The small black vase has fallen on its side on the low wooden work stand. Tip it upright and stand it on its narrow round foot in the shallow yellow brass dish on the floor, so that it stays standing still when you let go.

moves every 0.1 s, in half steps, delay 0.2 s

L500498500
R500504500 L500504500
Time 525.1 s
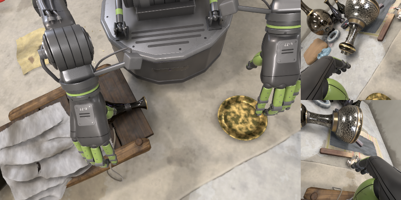C567 R462609273501600501504501400096t515488623i521606624m504606625r487607622l472604602e422571362 L547610300501600500496500600096t515512623i521394624m504394625r487393622l472396602e576575392

R500516500e500518500 L500516500e500518500
R500528500e500532500 L500530500e500532500
R500530500e498534499 L500530500e501534498
R500516500e498520499 L500516500e501520498
hold
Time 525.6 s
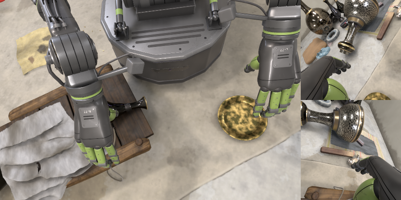C567 R462614274501600501504501400096t515488623i521606624m504606625r487607622l472604602e422575362 L547614300501600501496500600096t515512623i521394624m504394625r487393622l472396602e576579393

hold
hold
hold
R487500498 L493500503498504499500
R471500499 L485500504495508497500
R455498498 L470500508492516494500
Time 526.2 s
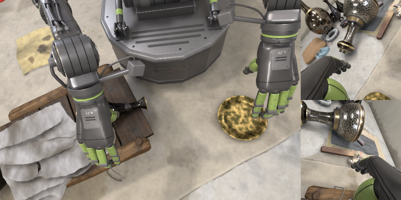C567 R462615273501600501504500400096t515488623i521606624m504606625r487607622l472604602e422577362 L547616300501600500496500600096t515512623i521394624m504394625r487393622l472396602e576581392

R445498498 L458502512490524490500
R439500497 L452502513488530489500
R441500498 L450504516485532490500
R452500499 L447504517485532490500
R467498499 L445504516485532490500
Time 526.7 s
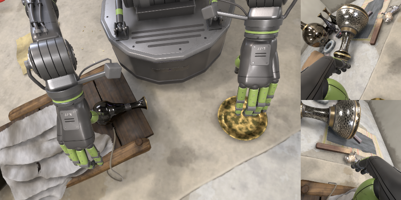C567 R450615273501600500504500400096t515488623i521606624m504606625r487607622l472604602e414576364 L539616302507599492514507599096t515512623i521394624m504394625r487393622l472396602e577581395

R481500499 L448504515486534488500
L448504515486534488500
L448504515485532490500
L447506517485532490500
L448506515485532490500
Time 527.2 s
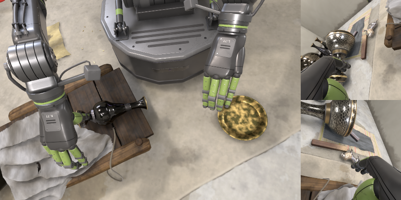C567 R442615273501600500504500400096t515488623i521606624m504606625r487607622l472604602e410575366 L525617306512596475545517588096t515512623i521394624m504394625r487393622l472396602e578581397

L448504515485532490500
L448504515485532490500
L448506515485534490500
L449506514486534488500
L449506514486532488500
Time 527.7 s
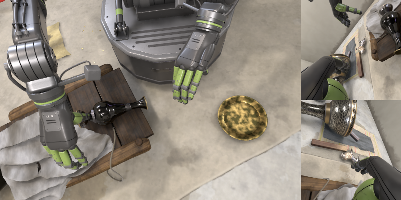C567 R442615273501600500504500400096t515488623i521606624m504606625r487607622l472604602e410575366 L511619309512591460569521569096t515512623i521394624m504394625r487393622l472396602e578581396

L448506515485532490500
L448506515485532490500
L449506514485532490500
L448506512485534490500
L449508514486534488500
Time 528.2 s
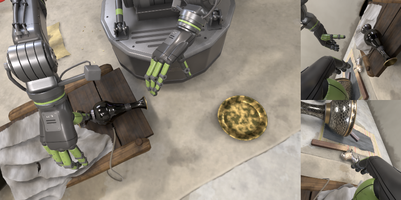C567 R442615273501600500504500400096t515488623i521606624m504606625r487607622l472604602e410575366 L496620313506582444590520539096t515512623i521394624m504394625r487393622l472396602e577581390

L449508514488532489500
L450508512487532491500
L450508512485534490500
L449508511486534488500
L449508511486532488500
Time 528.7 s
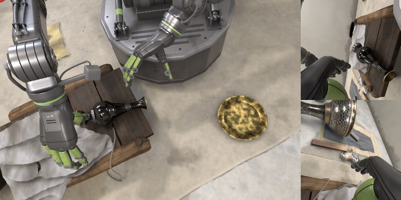C567 R442615273501600500504500400096t515488623i521606624m504606625r487607622l472604602e410575366 L481622316495574433599513507096t515512623i521394624m504394625r487393622l472396602e575579380

L452510510485532490500
L450508509487534491500
L450510509488534489500
L450512509486532488500
L451514507486532488500
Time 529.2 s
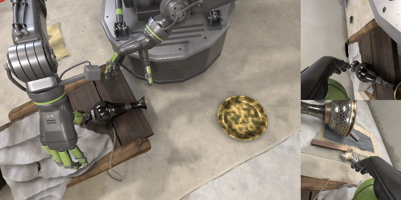C567 R442615273501600500504500400096t515488623i521606624m504606625r487607622l472604602e410575366 L467625318480565427597501475096t515512623i521394624m504394625r487393622l472396602e570576366

L452514503488532489500
L455516498487532491500
L463518497488528492500
L476516496493520493500
L487510494496512495500
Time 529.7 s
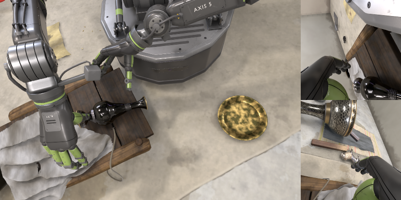C567 R442615273501600500504500400096t515488623i521606624m504606625r487607622l472604602e410575366 L453629319465558427584486448096t515512623i521394624m504394625r487393622l472396602e559569350

L496504495498506499500
hold
hold
hold
hold
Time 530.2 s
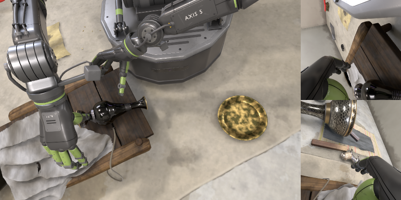C567 R442615273501600500504500400096t515488623i521606624m504606625r487607622l472604602e410575366 L449631318459557429578480440096t515512623i521394624m504394625r487393622l472396602e554565345

hold
R502496501
L502496501
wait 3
L497506491498500499500t500496501i500502501m500501500r500502500l500501501
L492514480t500487503i500506502m500504500
L486530464499498497500t500493502i500505501r500502500
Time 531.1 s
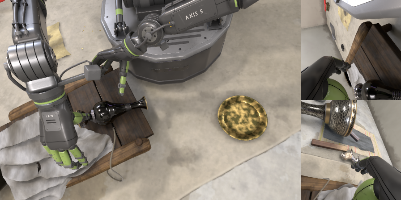C567 R442615273501600500504500400096t515488623i521606624m504606625r487607622l472604602e410575366 L450631318459557429578480440096t515512623i521394624m504394625r487393622l472396602e554565344

L482544449498496496500t500503499i500499500m500501500
L478550444496496495500i500497499
L479550449498498496500
L485540458
L490530469t500492501i500502500m500505500r500505500l500502501
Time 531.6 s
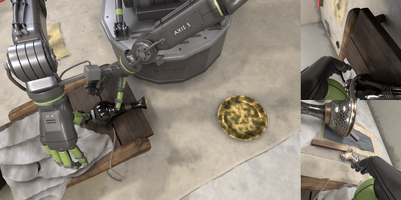C567 R442615273501600500504500400096t515488623i521606624m504606625r487607622l472604602e410575366 L446641307462557427578477442095t515508624i521399626m504397625r488396622l472397603e541563343

L495520479t500492501i500502500
L498512489t500493500m500505500r500505500
L501504496t500496500i500493498m500505500r500505500
Lt500495500m500505500r500505500
L500498500t500494500m500505500r500505500
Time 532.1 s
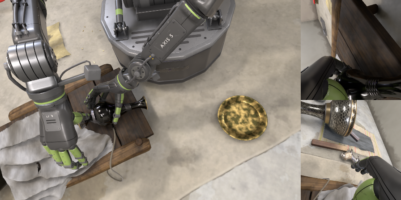C567 R442615273501600500504500400096t515488623i521606624m504606625r487607622l472604602e410575366 L443648300463556426578476442084t515502624i521404627m504401625r488401622l472399604e526561346

Lm500505500r500505500l500497498
Lt500499500m500505500r500505500
Lt500490500i500505501m500503500r500499500
Lt501470498i500515504m500507500
Lt503453491i499523504m500512499l500501501
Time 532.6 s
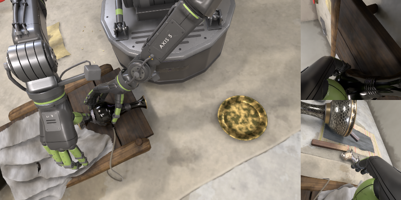C567 R442615273501600500504500400096t515488623i521606624m504606625r487607622l472604602e410575366 L443648299463557426578476442080t515497624i521396625m504407625r488409622l472397603e526561346

Lt503453488i499521502m500517498
Lt504454488i499522502m501520498r500502500l500502501
Lt504454487i499523501m501521497r500508500
L501498498498500499500
L501492498498500496500m501522498
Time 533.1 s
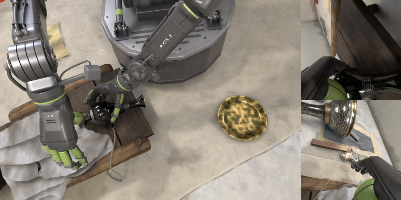C567 R442615273501600500504500400096t515488623i521606624m504606625r487607622l472604602e410575366 L443648300463557426578476442071t515490625i521404627m503405625r487406621l472397603e526561346

L503480499497504493500
L506460502494510488500
L513444502490512483500t499455487r501507500
L521442505486514481500
L527448504489514480500e527444453
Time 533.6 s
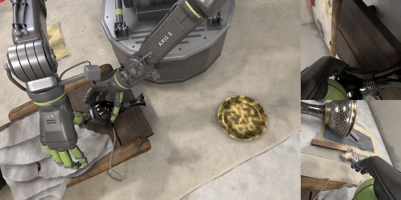C567 R442615273501600500504500400096t515488623i521606624m504606625r487607622l472604602e410575366 L443644299464556426574470440070t519490625i521404627m503405625r487408621l472398603e529558341

L525464503491510484500t497455487m502522498r501505500e519460469
L518478503495506489500e511476484
L508488503e506486492
Lt498455487r501507501
hold
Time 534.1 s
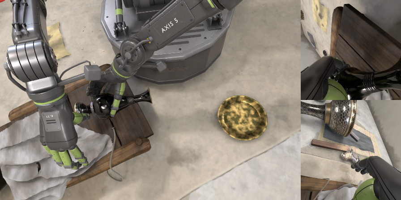C567 R442615273501600500504500400096t515488623i521606624m504606625r487607622l472604602e410574366 L449634300465555424562454437070t517490625i521404627m503405625r487408621l472398603e536546331

hold
hold
hold
L498496499
hold
hold
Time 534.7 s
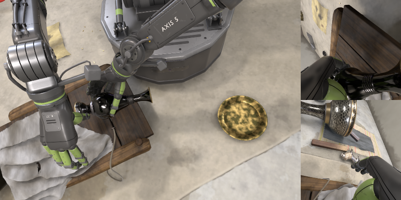C567 R442615273501600500504500400096t515488623i521606624m504606625r487607622l472604602e410575366 L449633300465555425562454437070t516490625i522404627m504405625r487407622l472398603e536545330

hold
L513492502498502499500
L528488502496504495500e532498493
L549484503492510487500e545490487
L565482508489516480500e550478484
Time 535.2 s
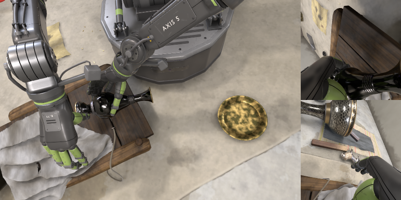C567 R442615273501600500504500400096t515488623i521606624m504606625r487607622l472604602e410575366 L451632300465555424561452437070t516490625i522404627m504405625r487407622l472398603e537545330

L577480505485518475500e557474484
L583482506485518473500e563482490
L586486506486520471500e566490497
L588488507484522470500e567496505
L588492507484520470500e567504512
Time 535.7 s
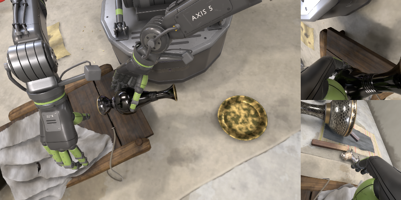C567 R442615273501600500504500400096t515488623i521606624m504606625r487607622l472604602e410575366 L470628301465554424540435436070t516490625i522404627m504405625r487407622l472398603e552540327

L588494507483520471500e562498512
L589498505485520473500e550486505
L587498504486520471500e540478501
L586502506484520470500i497523501m502522497r502507500e536476501
L586504506483520471500e533476501
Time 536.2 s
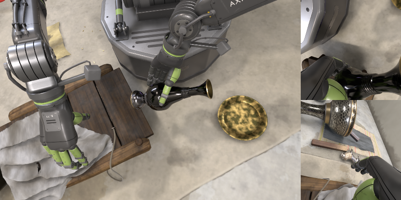C567 R442615273501600500504500400096t515488623i521606624m504606625r487607622l472604602e410575366 L493627303464553423507419441070t515490625i522404627m504405625r487407622l472398603e569539329

L586506506485518473500e541490511
L586508506485518473500e547506523
L586512506485520473500e553516532
L584514505483520471500e553520536
L583518506484520470500e549522539
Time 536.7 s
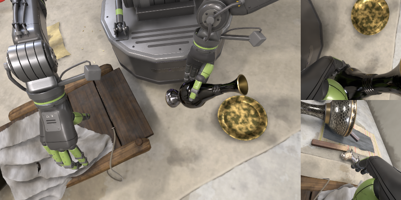C567 R442615273501600500504500400096t515488623i521606624m504606625r487607622l472604602e410574366 L517629305463551422475414455071t515490625i521405627m504405625r488407622l472398603e580535331

L581522505486518471500e547526545
L583526504485518473500e545528548
L581530505483520471500e537526545
L577534505483520471500e528528544
L574540505485518473500e522530542
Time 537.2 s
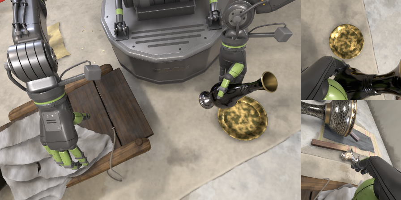C567 R442615273501600500504500400096t515488623i521606624m504606625r487607622l472604602e410575366 L540636306462550422445420475071t514490625i521405627m504405625r488407622l472398603e593541343

L571548506485518473500e511530537
L565554504484520470500e503538538
L558560504484520470500e490546532
L550566505485518473500
L537566503485518475500t503455487r500507500
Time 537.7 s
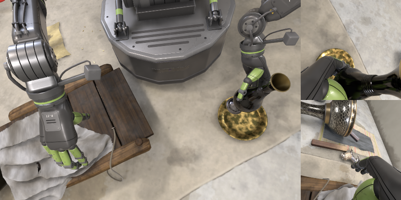C567 R442615273501600500504500400096t515488623i521606624m504606625r487607622l472604602e410574366 L559649307461549422422437499071t514490625i521405627m504405625r488407622l472398603e598550354

L525564503489516478500e460556530
L516556501493508485500e461550529
L509548501497502493500
L503534499499500497500
L502520501
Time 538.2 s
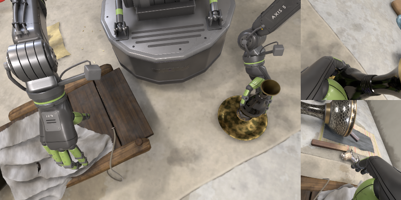C567 R442615273501600500504500400096t515488623i521606624m504606625r487607622l472604602e410574366 L567666308460549423413453516071t514491624i521405627m504405625r487407622l472398603e589564361

L500508500
hold
Lt504454488i497522502
hold
hold
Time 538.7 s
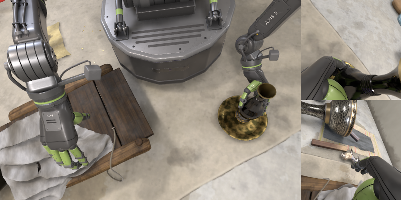C567 R442615273501600500504500400096t515488623i521606624m504606625r487607622l472604602e410575366 L567671308460549423413454516071t514491624i521405627m504405625r487407622l472398603e584568362

hold
L502498501
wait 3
L501500498
L499506497
L497508498
L497508498497500501500
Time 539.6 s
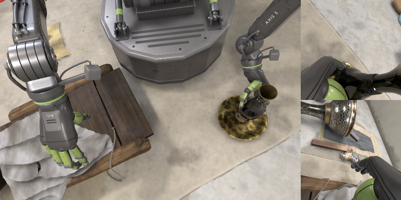C567 R442615273501600500504500400096t515488623i521606624m504606625r487607622l472604602e410575366 L567671308460549423413454516071t515491625i520404627m503405625r487407622l472398603e584568362

L498510499
L498510499
L499508497
L498508499
L500510500
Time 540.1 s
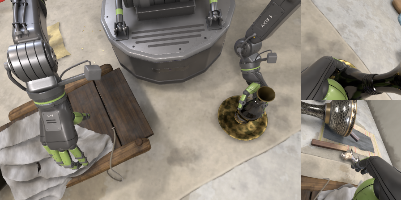C567 R442615273501600500504500400096t515488623i521606624m504606625r487607622l472604602e410575366 L567674308460548422413454516071t515491625i520404627m503405625r487407622l472398603e580571363

L500510500
L500498500
L501496503
hold
hold
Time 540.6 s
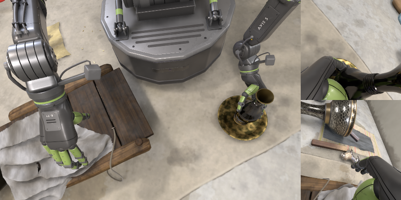C567 R442615273501600500504500400096t515488623i521606624m504606625r487607622l472604602e410575366 L566676307460548422413454516071t516491625i520404627m504406625r487408621l472398603e578572364

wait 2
Lt501455488i498521501m502519498r501507500l500501501
L500498500t500478498i498510502m502510500r501503500l500500501
Lt500501500i500499500m500499500r500499500
Lt500502500i500498500m500498500r500498500l500498499
Lt501503500m500496500r500495500
Lt501514498i500496499m500489500r500489500
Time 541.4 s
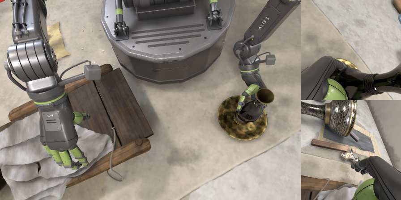C567 R442615273501600500504500400096t515488623i521606624m504606625r487607622l472604602e410575366 L566676307460548422413454516073t515493625i520404627m503405625r487408621l472399604e578572364

Lt501520498i501493498r500491500
Lt500512499i501492498m501496500r500497500
Lt499502500m501502500r501499500
L502496504t499501500m500499500r501496500
L506492512m500498500
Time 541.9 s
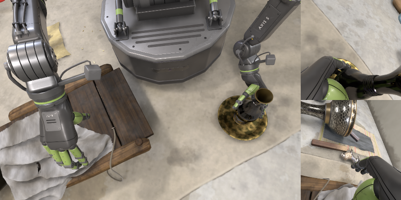C567 R442615273501600500504500400096t515488623i521606624m504606625r487607622l472604602e410575366 L566676307460548422413454516096t516512623i521397625m504394625r487397622l472396603e578572364

L513486526t500502500i500499500
L519476543
L527468555
L532464563
L528468558
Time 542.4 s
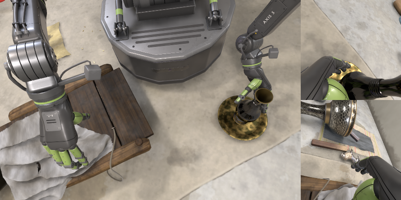C567 R442615273501600500504500400096t515488623i521606624m504606625r487607622l472604602e410575366 L569673313460548422413454516096t515512623i521395624m504394625r488393622l472396603e584570365

L519476540
L510486521
hold
L501500503
L500500500
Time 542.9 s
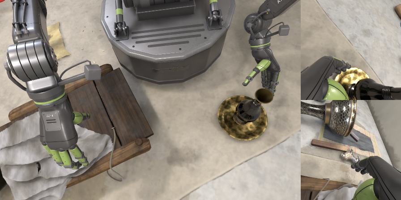C567 R442615273501600500504500400096t515488623i521606624m504606625r487607622l472604602e410575366 L575666325460548422413454516096t515512623i521395625m504394625r488393622l472396603e596564369

hold
hold
hold
hold
hold
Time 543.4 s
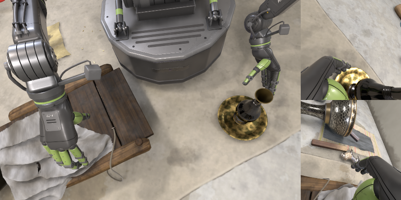C567 R442615273501600500504500400096t515488623i521606624m504606625r487607622l472604602e410575366 L575666326460548422413454516096t515512623i521395625m504394625r488393622l472396603e596564369

hold
hold
hold
hold
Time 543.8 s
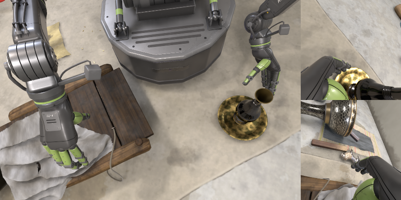C567 R442615273501600500504500400096t515488623i521606624m504606625r487607622l472604602e410575366 L575666325460548422413454516096t515512623i521395625m504394625r488393622l472396603e596564369

hold
hold
hold
hold
hold
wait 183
done
